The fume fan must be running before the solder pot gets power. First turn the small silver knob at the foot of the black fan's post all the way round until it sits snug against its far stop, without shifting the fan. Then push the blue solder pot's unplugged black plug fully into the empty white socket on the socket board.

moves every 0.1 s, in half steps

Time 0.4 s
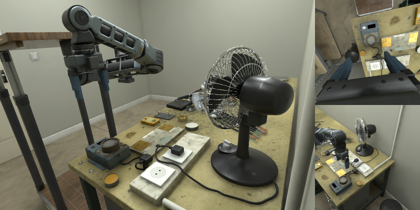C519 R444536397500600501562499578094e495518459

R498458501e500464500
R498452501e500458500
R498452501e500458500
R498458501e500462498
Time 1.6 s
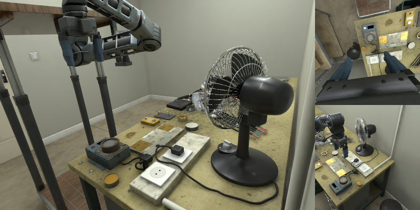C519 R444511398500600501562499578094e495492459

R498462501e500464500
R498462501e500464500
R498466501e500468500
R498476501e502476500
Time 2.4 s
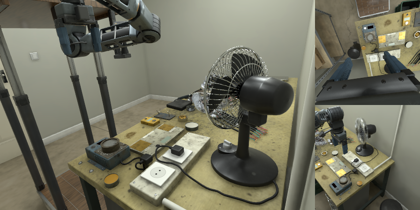C519 R444502397500600501562499578094e495483459

hold
R487482480495510513460e500484506
R476470459486522530460e501476513
R474462448480530538460e504482517
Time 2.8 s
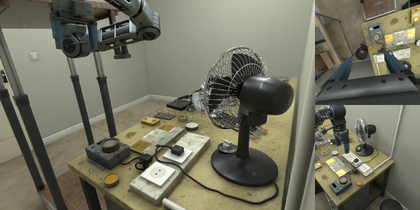C519 R440499391485599495569514571094e495480460

R477460445476534544500e504506509
R486464449472536544500e504548499
R494470457466536545461e503582495
R505478464460534541500
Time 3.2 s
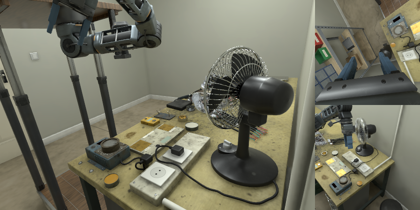C519 R438492381451585483574552543062e496488460

R516486469458532537500
R526496478453530531500
R536506487449526528500
R545514493445520523500
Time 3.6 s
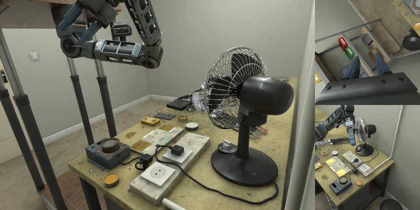C519 R445493376427561469564577504045e494511462

R549522500442514516500e478606536
R556528508440508507500e476600545
R558534515440502501500
R559540521439496495500
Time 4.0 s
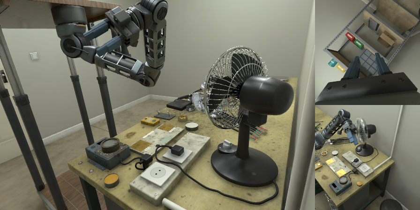C519 R458500378423539450559573465045e488534471

R557544527441492487500
R558546531443486479500e442598543
R559550536445482473500
R557554537450476469500
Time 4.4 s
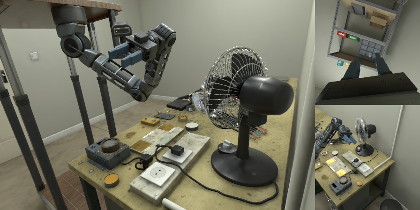C519 R471511385435523428574543447045e476556481

R557554537458472464500
R558556538465466458500
R563558535474460456500
R571562531486456459500
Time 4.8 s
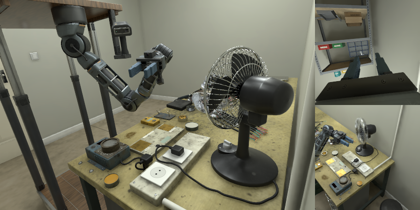C519 R485525393464519409593505464045e459572490

R579566529497454464500
R585568524507452473500
R584568518515454481500
R585572514520456493500
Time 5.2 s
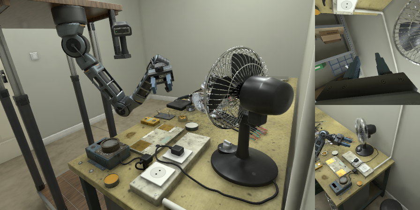C519 R504540397501529404599488498045e447580492

R586572512524454502500
R582574509524454510500e496500499
R580574508523454514500
R580576510522454518500
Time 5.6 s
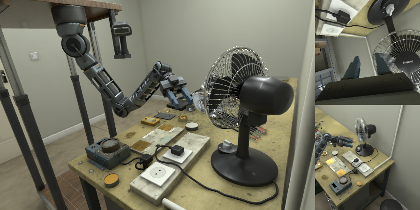C519 R523558400530546416595493530045e445581492

R577576507522452520500
R577576505521448522500
R574576502519444523500
R566570500515444520500
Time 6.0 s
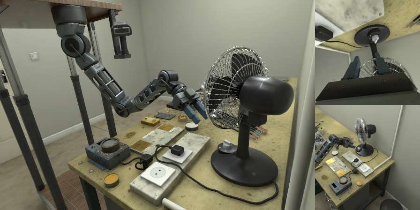C519 R539576401549564441577499563045e448579487

R556560498514446518500
R540544496509454513500
R526526494504464507500
R514512493503480505500
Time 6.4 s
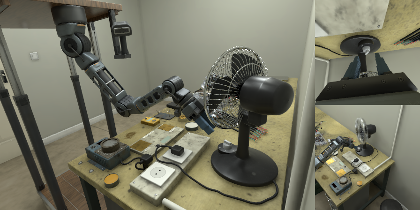C519 R547585401558571460556500583045e452576481

hold
hold
hold
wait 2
R496494501
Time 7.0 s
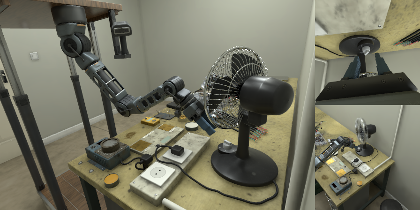C519 R548585400559572463554500584045e453575480

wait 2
R498496500
hold
R500498498
R511506490
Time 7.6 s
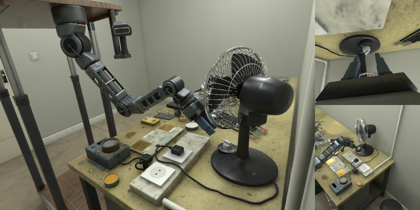C519 R548585400559572463554500584045e453575480

R521514481
R529524474
R534528472
R533528475
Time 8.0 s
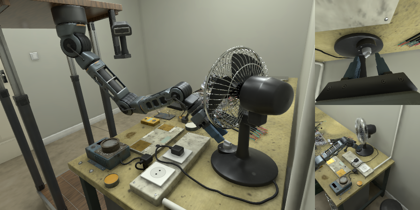C519 R555592394558572463554500584045e458572476

R528526480
R520522487e518486494
R513514489
R507506496
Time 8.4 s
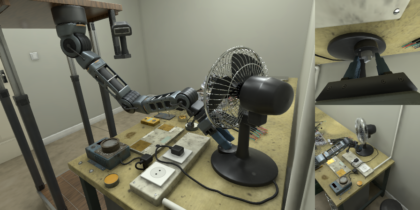C519 R560597391559572463554500584045e461569474

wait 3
R498496501500500500479
hold
hold
R498496500
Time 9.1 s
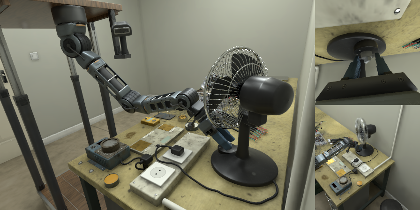C519 R560597391558572463554500584043e461569474

hold
hold
hold
hold
R498496500500502500493
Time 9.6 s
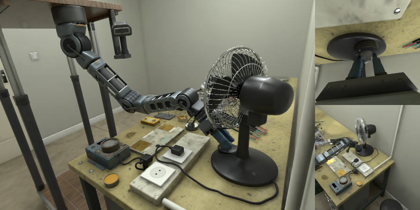C519 R560597391558572463554500584031e462569474

R496496499500512500504
R497496497500524500500
R497496497500534500500
R497496497500538500500
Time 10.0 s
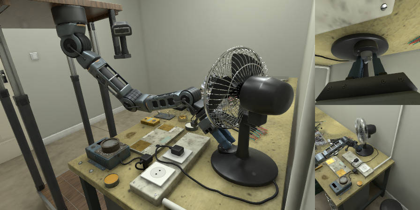C519 R560597391550572452570500571031e463568477

R495496497498538500500
R495494497498536500500
R495494497500538500500
R495494497500538500500
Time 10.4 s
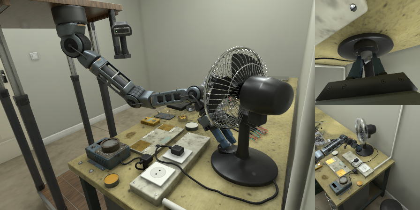C519 R559597390534572439588500548031e468564480

R495494497500538500500
R495494497500538500500
R495494497500538500500
R495494497498536500500
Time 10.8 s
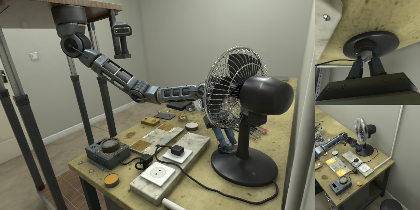C519 R558597390514572432598500521031e474558480

R495494497498536500500
R495494497500536500500
R495496497500534500500
R495494497500528500500
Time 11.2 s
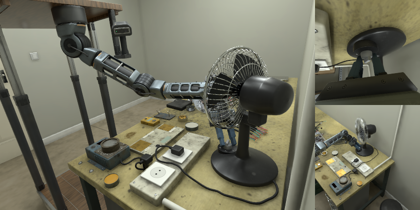C519 R557597390496572431600500494030e481548476

R497494497500516500500
hold
hold
hold
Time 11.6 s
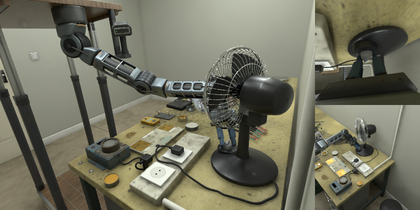C519 R557597390493572431599500489030e483545474

hold
R499494498500500500517
hold
hold
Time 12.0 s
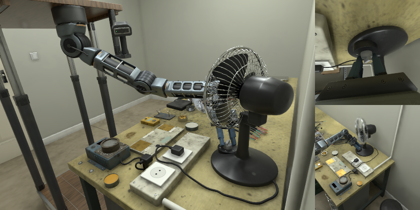C519 R557597390492572431599500489030e483545474

hold
hold
hold
hold
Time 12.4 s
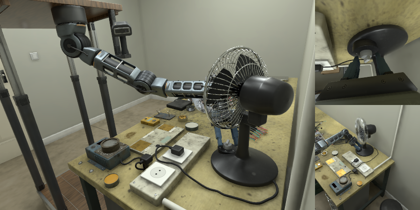C519 R557597390492572431599500489047e483545473

R500498500500488500500
R500498500500472500500
R501498502500458500500
R503498503500450500500e460556533
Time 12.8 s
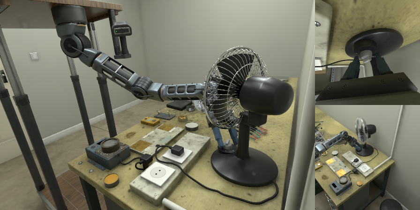C519 R558597390506572431600500508047e478553478

R503498503500448500500
R503496503500448500500
R503496503498448500500
R501496502498448500500
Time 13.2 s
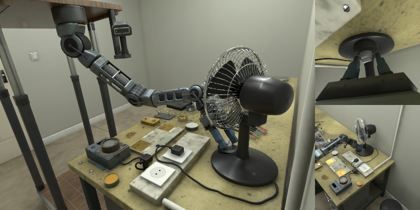C519 R559597390535572440586500551047e469563481

R501496502500448500500
R503496503500448500500
R503498505500452500500
R501498504500458500500
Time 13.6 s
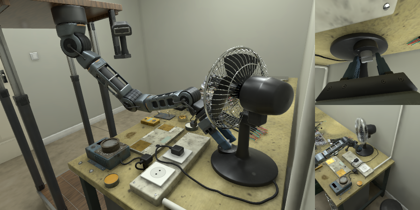C519 R560597391555572457562500579047e463568477

R500498502500472500500
R498496500500488500500
hold
hold
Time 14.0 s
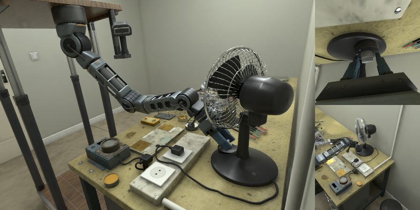C519 R560597391558572463554500584047e462568475

hold
hold
hold
hold
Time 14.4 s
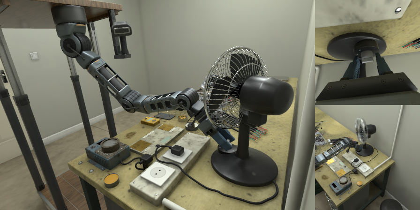C519 R560597391558572463554500584047e462568474

hold
hold
hold
hold
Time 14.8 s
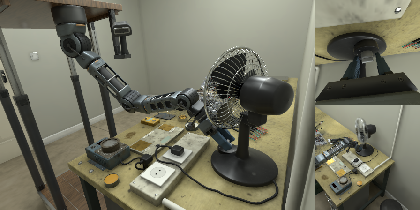C519 R560597391558572463554500584047e462568474

hold
hold
hold
hold
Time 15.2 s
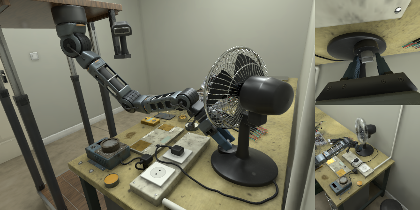C519 R560597391558572463554500584047e462568474

hold
R498496501498500500477
hold
R500496502500500500500
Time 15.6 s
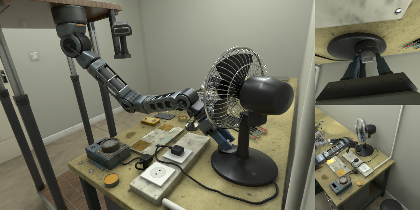C519 R560597391558572462554500584047e462569475

hold
R498496500
hold
hold
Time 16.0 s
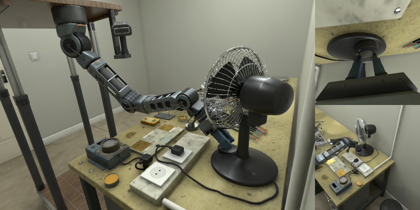C519 R560597391558572462554500584031e462569475

hold
R498496500500502500493
R498496500500512500500
R496496499500522500500
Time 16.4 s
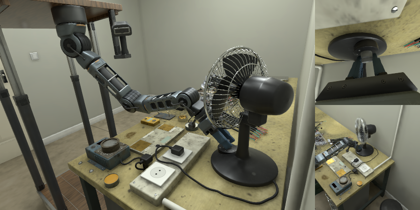C519 R560597391556572459559500580031e462568475

R496496499500530500500
R496496499500534500500
R496496499500534500500
R496496499500534500500
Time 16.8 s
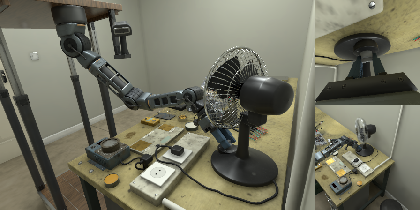C519 R559597390544572446578500563031e465567479

R496496499500536500500e526480519
R496498499500536500504
R496496499500534500500
R496496499500534500500
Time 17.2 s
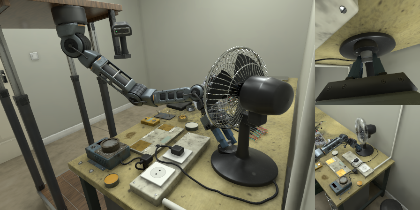C519 R559597390527572436592500540031e470562482

R496496499500536500500
R496496499500536498500
R496496499500534498500
R496496499500534498500
